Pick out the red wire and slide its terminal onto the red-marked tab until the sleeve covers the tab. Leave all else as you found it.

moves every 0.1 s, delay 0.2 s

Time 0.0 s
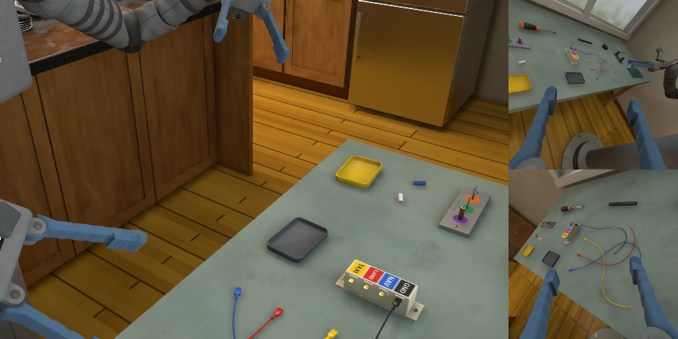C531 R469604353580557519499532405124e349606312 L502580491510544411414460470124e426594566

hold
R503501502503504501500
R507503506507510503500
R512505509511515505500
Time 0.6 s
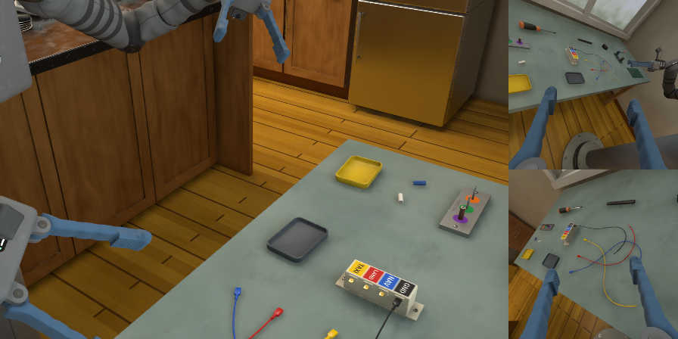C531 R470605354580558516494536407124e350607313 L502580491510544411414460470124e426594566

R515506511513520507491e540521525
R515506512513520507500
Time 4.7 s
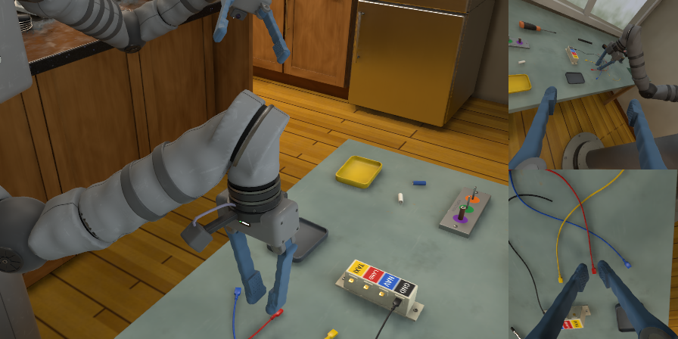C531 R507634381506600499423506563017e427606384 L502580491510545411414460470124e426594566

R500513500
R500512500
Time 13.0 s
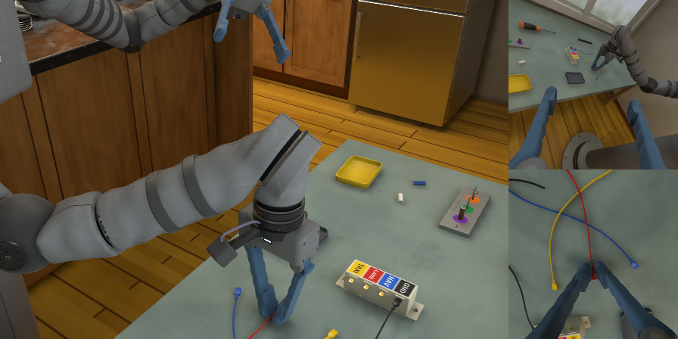C531 R510640382500600501422500563007e430602378 L502580491510544411414460470124e426594566

R555487491508496492500
R557500494508496491500
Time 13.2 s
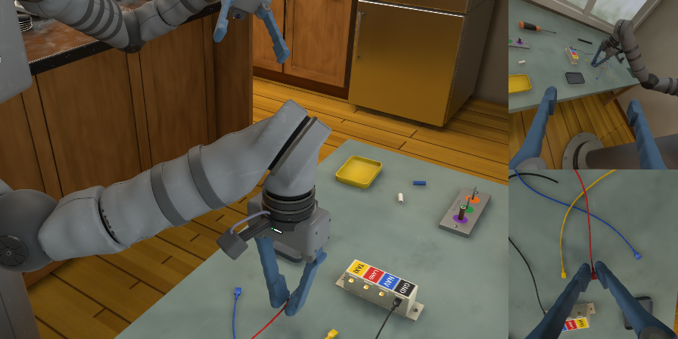C531 R515635381504600504421500562007e433598375 L502580490510544411414460470124e426594566

R554509500507497491500
R543513508505498493500
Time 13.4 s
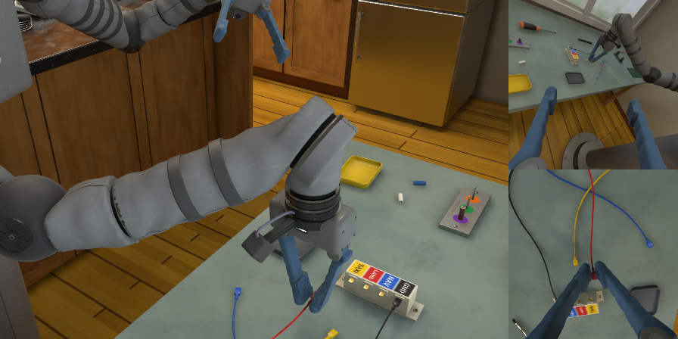C531 R524633380507599508420500560007e438590371 L502580491510544411414460470124e426594566

R531512514
R518508513
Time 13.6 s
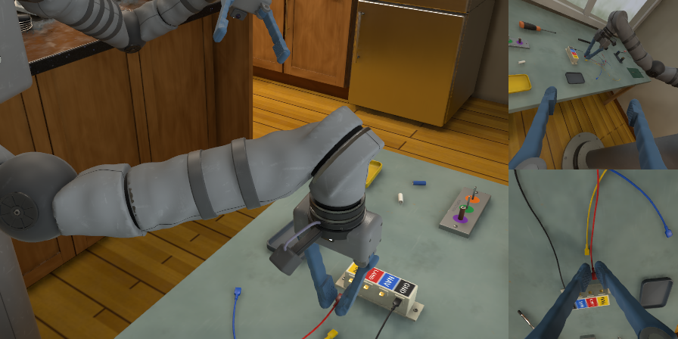C531 R532635380510599512419501558007e442582369 L502580491510545411414460470124e426594566

hold
hold
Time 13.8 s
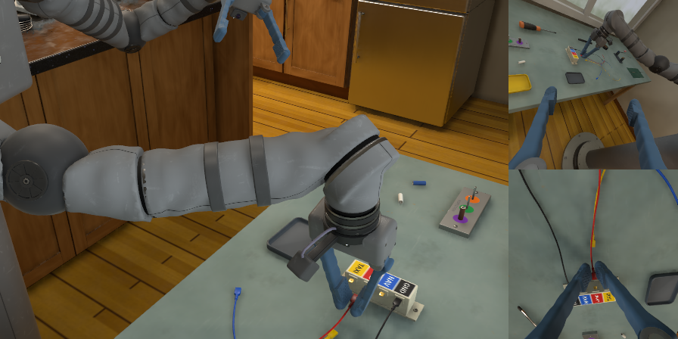C531 R537636382512598514418501558007e445574371 L502580491510545411414460470124e426594566

hold
R501500501500500499500
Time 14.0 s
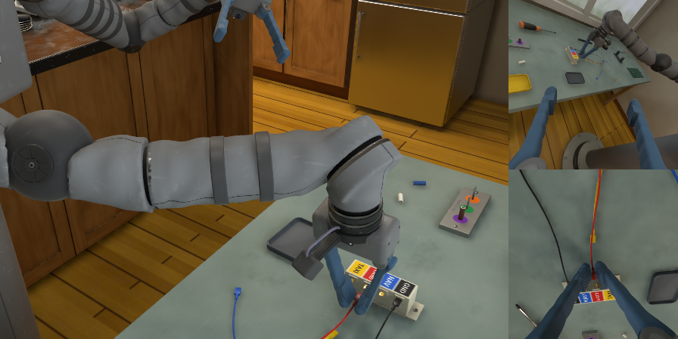C531 R538637383513598514419502558007e446571373 L502580490510545411414460470124e426594566

hold
hold
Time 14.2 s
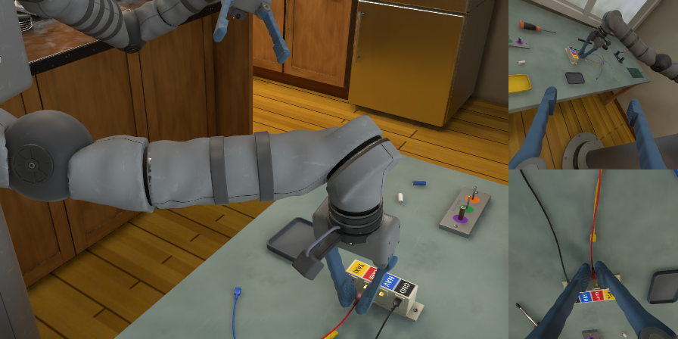C531 R538637384513598514419503558007e446571373 L502580491510544411414460470124e426594566

hold
R501500501
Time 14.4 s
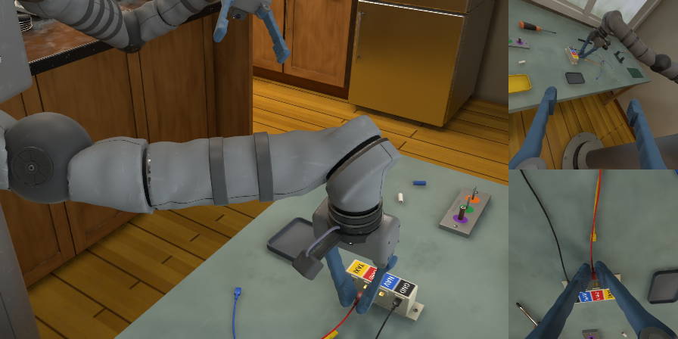C531 R539637384514598514419503558007e446572373 L502580491510544411414460470124e426594566

R502500503
R503499504
R504499505
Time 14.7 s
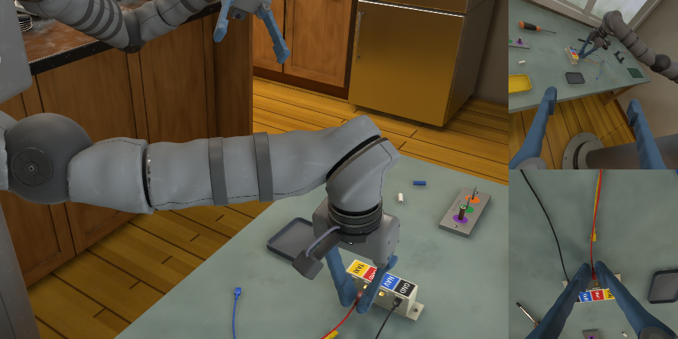C531 R539637384514598514419503558007e446572373 L502580491510544411414460470124e426594566

R504499505
R503498506
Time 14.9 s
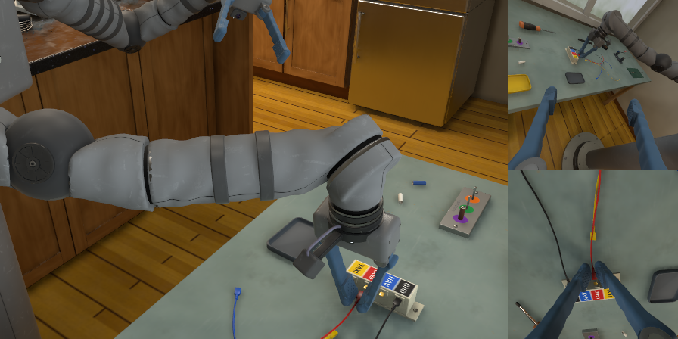C531 R539637384514598514419503558007e447570373 L502580491510544411414460470124e426594566

R504497508500500499500
R503497509
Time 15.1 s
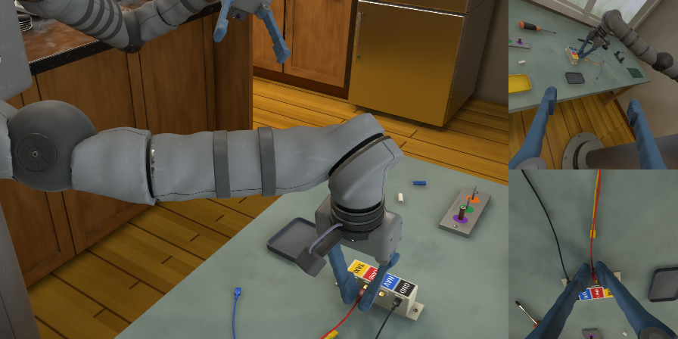C531 R540637385514598514419503558007e447568374 L502580491510544411414460470124e426594566

R503497509
hold
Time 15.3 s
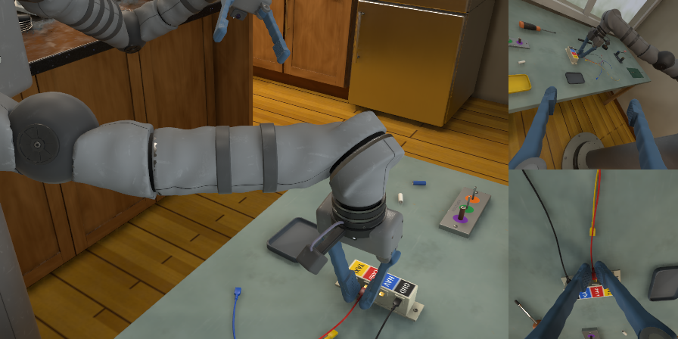C531 R540637385514598514419503558007e448567375 L502580490510544411414460470124e426594566

hold
hold
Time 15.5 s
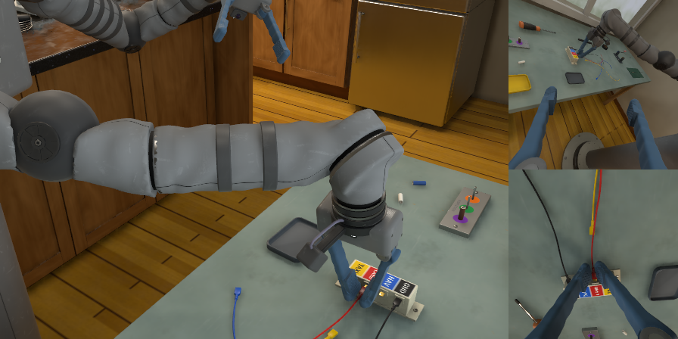C531 R540636386514598513419504558007e448566376 L502580490510544411414460470124e426594565

R502499506
hold
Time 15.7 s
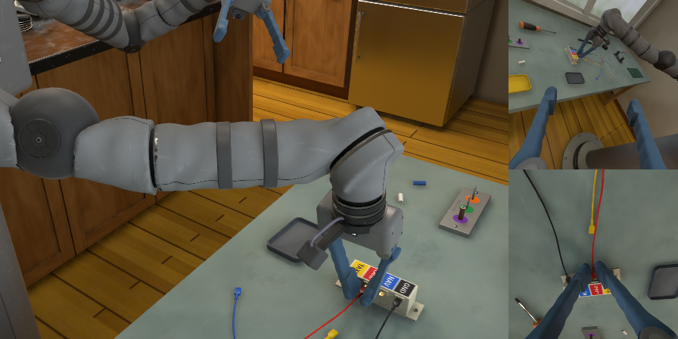C531 R540636386514598513419504558008e448566376 L502580490510544411414460470124e426594566

hold
hold
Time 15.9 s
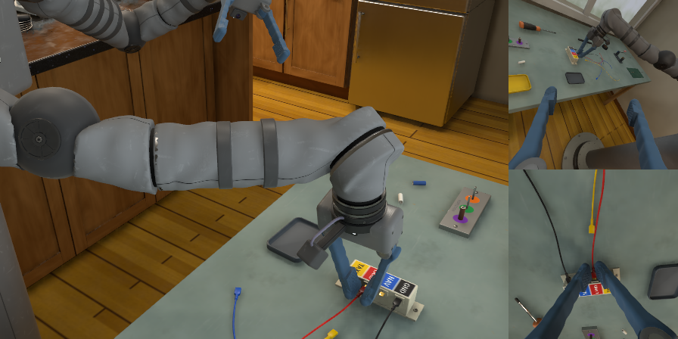C531 R540636386514598513419504558008e448566376 L502580490510544411414460470124e426594566

hold
hold
